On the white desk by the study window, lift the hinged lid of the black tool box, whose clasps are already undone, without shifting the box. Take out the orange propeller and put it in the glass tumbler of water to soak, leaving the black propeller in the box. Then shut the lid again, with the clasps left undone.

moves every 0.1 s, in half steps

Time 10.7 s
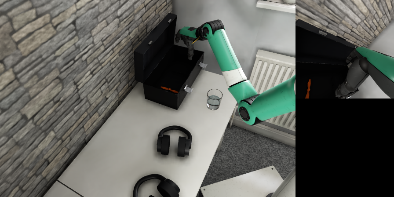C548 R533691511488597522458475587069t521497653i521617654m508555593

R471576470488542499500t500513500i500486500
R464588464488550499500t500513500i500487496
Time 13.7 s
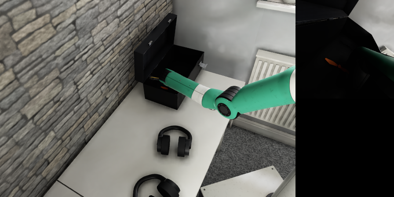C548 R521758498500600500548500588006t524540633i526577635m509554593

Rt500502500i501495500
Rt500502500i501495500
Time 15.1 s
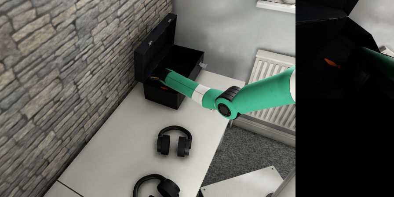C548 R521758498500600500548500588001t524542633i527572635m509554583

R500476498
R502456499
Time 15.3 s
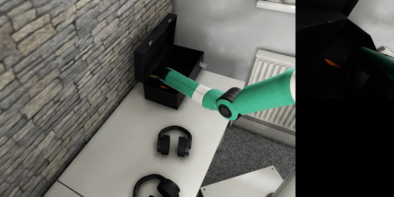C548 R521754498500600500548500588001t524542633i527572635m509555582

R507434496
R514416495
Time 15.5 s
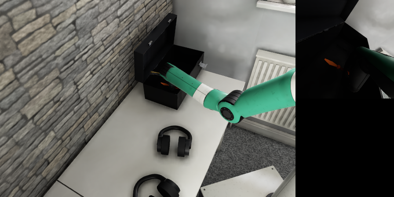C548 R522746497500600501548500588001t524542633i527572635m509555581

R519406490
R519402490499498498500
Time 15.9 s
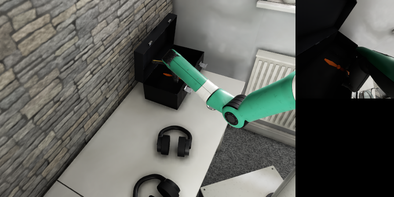C548 R527725495504600500545498589001t524542633i527572635m509555581

R547412477495484472500
R559416472493476461500
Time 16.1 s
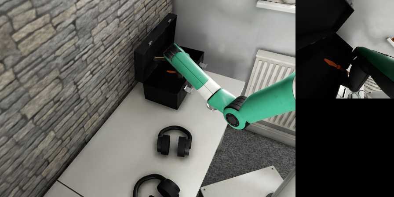C548 R534715492515599500538495592001t524542633i527572635m509555581

R568426468494472453500
R575438466493470449500
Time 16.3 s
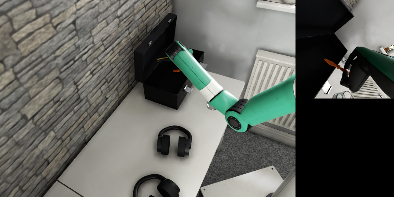C548 R542707488533595500526491596001t524542633i527572635m509555581

R579456465491470446500
R582474461492470444500
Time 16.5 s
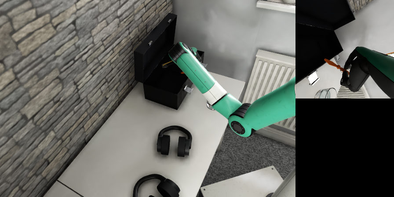C548 R552703484550586503513489599001t524542633i527572635m509555581

R587496460494468445500
R589520459493468447500
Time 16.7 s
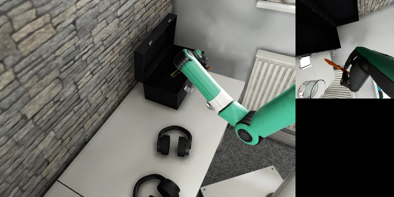C548 R562703480566575509498490600001t524542633i527572635m509555581

R590538457493470449500
R587550458494472451500
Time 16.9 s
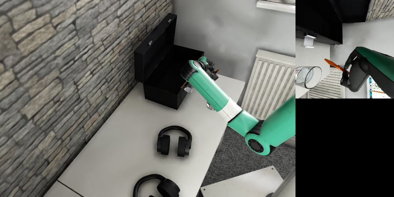C548 R573707476577561515485495599001t524542633i527572635m509555581

R574548468496476460500
R549536478497484472500
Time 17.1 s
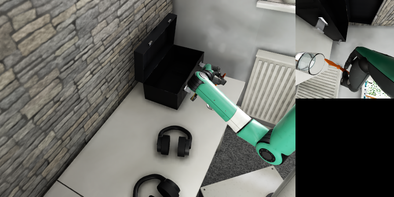C548 R580711473584551521476499597001t524542633i527572636m509555581

R526520486498492485500i500496498m500500499
R510508494
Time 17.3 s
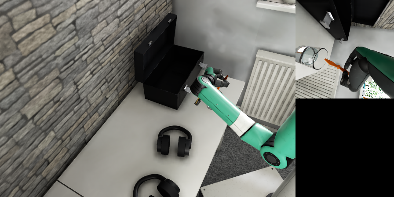C548 R583713472585547523474500597001t524542633i527572635m509555581

hold
R500500502500500500500
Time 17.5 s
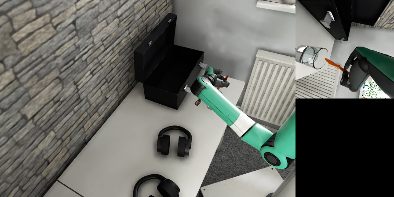C548 R583713472585547523474500597001t524542633i527572635m509555581

hold
hold
R494516499
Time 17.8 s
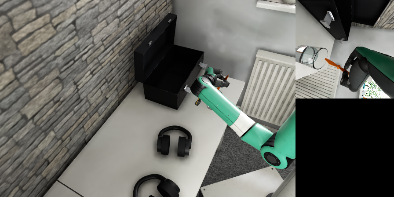C548 R583713472585547523474500597001t524542633i527572635m509555581

R490534498500500498500
R486552497
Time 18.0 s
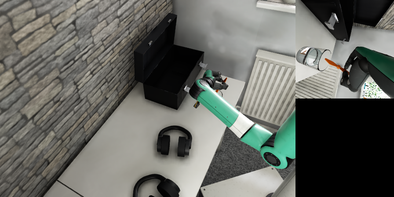C548 R581718472586546523474500597001t524542633i527572635m509555581

R483564496500500498500
R483564496
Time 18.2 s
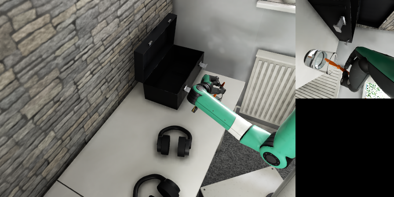C548 R579725471586545523474500597001t525542633i527572635m509555581

R485554496500500498500
R491538496
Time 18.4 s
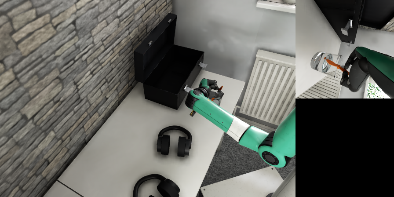C548 R578731471587544523475500597001t525542633i527572635m509555581

R495524497
R498510500
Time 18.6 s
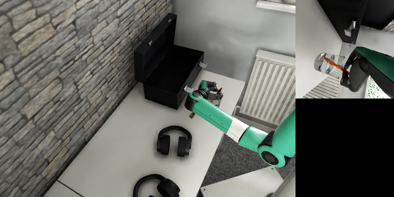C548 R577733470587544523475500597001t524542633i527572635m509555581

hold
hold
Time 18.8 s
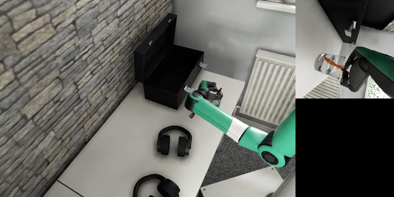C548 R577733470587545523474500597001t524542633i527572635m509555581

Rt500502499
Rt500501500i500499500
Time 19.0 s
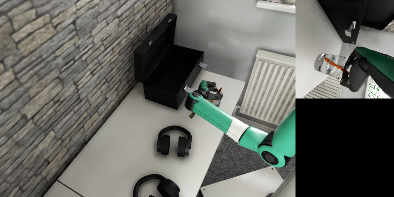C548 R577733470587545523474500597001t524542633i527572635m509555581

Rt500499500i500501500
Rt500499500i500502500
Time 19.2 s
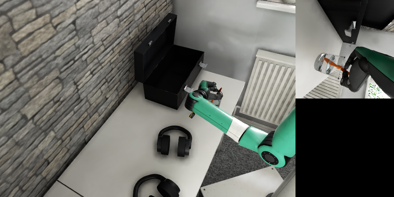C548 R577733470587545523474500597002t524542634i527573636m509555581

Rt500497500i500503500
Rt500495500i499506500m500500503
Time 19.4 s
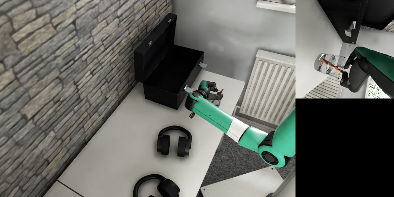C548 R577733470587545523474500597004t524540634i527574636m509555581

Ri499506500m500500507
Rm500499509
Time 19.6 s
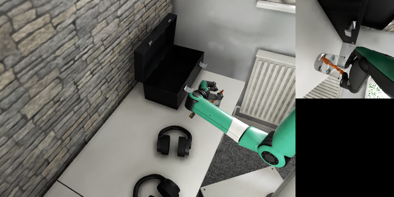C548 R577733470587545523474500597009t524537633i526579635m509555585

Rm500500507
Rm500500505
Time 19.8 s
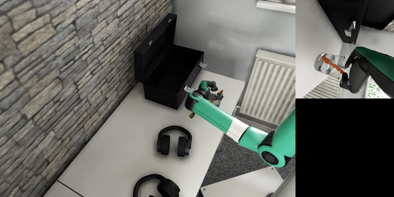C548 R577733470587545523474500597010t524537633i526580636m509554590

Rm500500503
Rm500500502
hold
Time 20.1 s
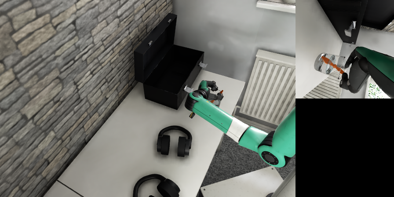C548 R577733470587545523474500597010t524536633i526580636m509554592

hold
R500488500t500495500i500505500
R498472500t500489500i499511500
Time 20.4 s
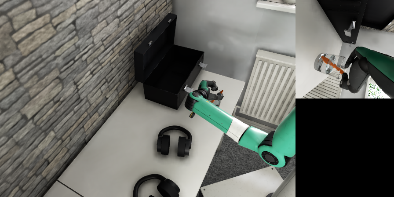C548 R577732471587545523474500597012t524536633i526581636m509554592

R496452501499498504500t499486506i497515506
R490434508500494508500t496485514i496517515
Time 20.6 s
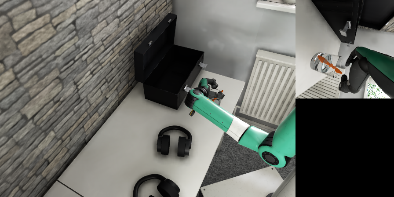C548 R577727471586546523474500596025t524527635i525590637m509554592

R476422521498488516500t497485518i497513517
R461416531495482526500t501484513i499513511
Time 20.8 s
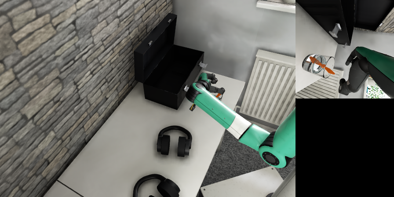C548 R574719473582551527469499595041t521517647i522602650m509554592

R450414543495476536500t502490506
R442414549495470542500t501495501i500506501
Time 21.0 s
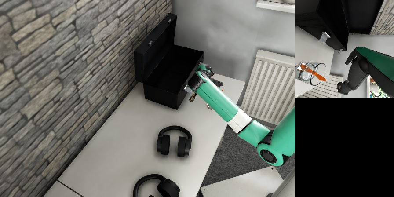C548 R568710477572562532461497592053t523508653i522608654m509554592

R438416554495470542500t501498500
R438422556495470542500t501497500
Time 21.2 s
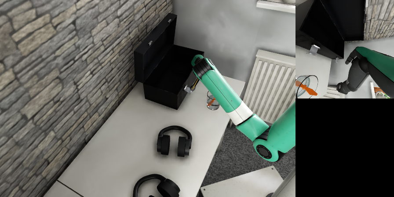C548 R561701483556573538451492587055t523507653i522610654m509554592

R436430558495470542500t498498500
R433434561495470542500
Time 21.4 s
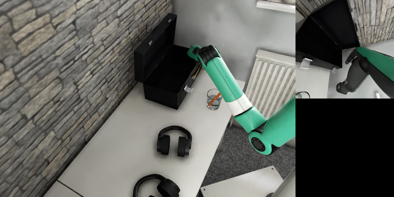C548 R553693490539581542444485581057t523505653i522611654m509554592

R430442564493470542500
R427448566493472542500
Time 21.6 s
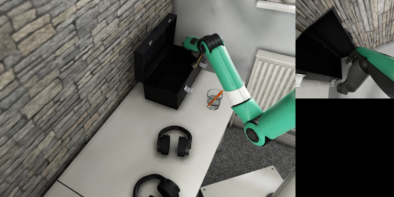C548 R544687497522587544438478575057t521505653i522611654m509554592

R425454567495472542500
R422460569496472540500
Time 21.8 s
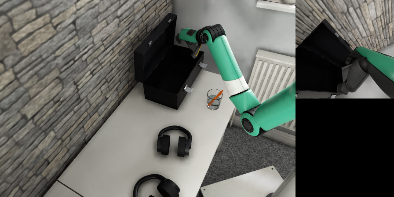C548 R535682504503590543434470569057t521505653i522611654m509554592

R422464571494472540500
R421466573494472540500
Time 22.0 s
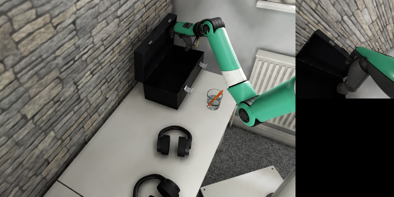C548 R525677512486590541432461562057t521505653i522611654m509554592

R419470572494476538500
R418476568496480532500
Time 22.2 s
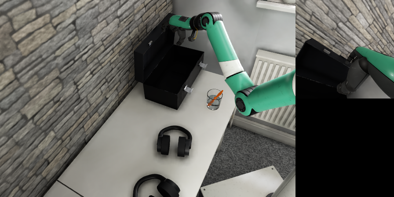C548 R515673520470588536432453557057t521505653i522611654m509554592

R421488558496486522500
R428504547499494512500
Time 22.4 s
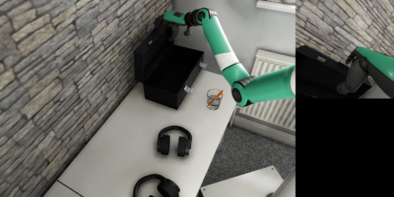C548 R506671526461586533433449553057t521505653i522611654m509554592

R449528530
R471548515
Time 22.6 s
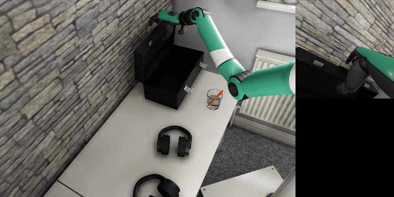C548 R500673530459585533433447553057t521505653i522611654m509554592

R488548505
R498540500
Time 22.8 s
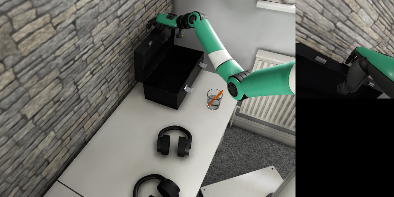C548 R498678531459585533434447553057t521505653i522611654m509554592

R500522498500500500500
R500508500
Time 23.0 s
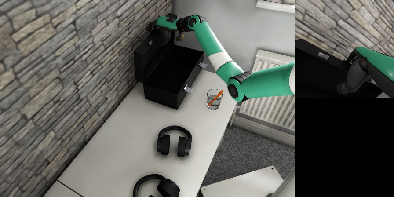C548 R499681530459585533434447553057t521505653i522611654m509554592

Rm500500501
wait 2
R507506496
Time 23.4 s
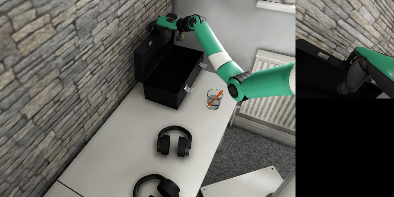C548 R499681530459585533434447553057t521505653i522611654m509554592

R519508489
R536508480m500500501
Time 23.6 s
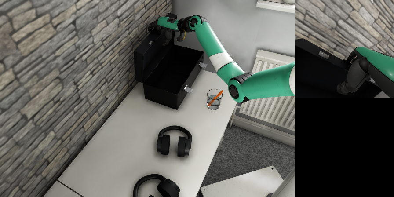C548 R501681529459585533434447553057t521505653i522611654m509555593

R551506472
R567508464498500500500
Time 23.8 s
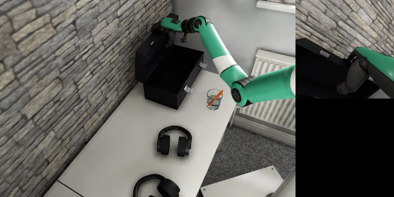C548 R506681527459585533434447553059t521505653i522615654m509555593

R579512456497500497500i499494501
R584520454495500495500i499492501
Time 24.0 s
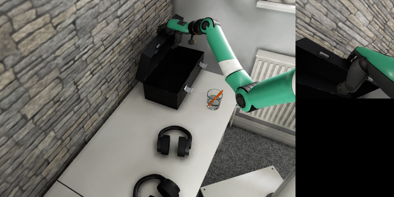C548 R514682522459585533433448553060t521505653i522617654m509555593

R584528455i499491501
R581540457495500497500i500490501
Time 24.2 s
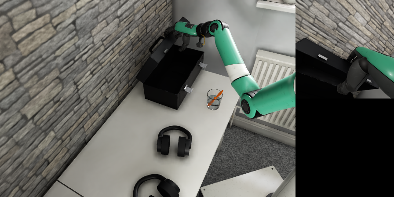C548 R523684517460586532433449553059t521505653i521615654m509555593

R577550458495500495500i500490501
R570558460495500495500
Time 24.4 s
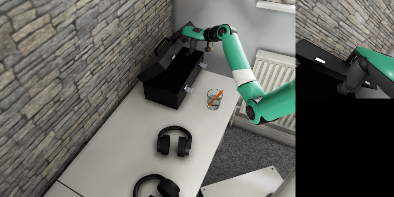C548 R532689512461587532432450554058t521505653i521611654m509555593

R565566463493500494500i501493501
R558574467
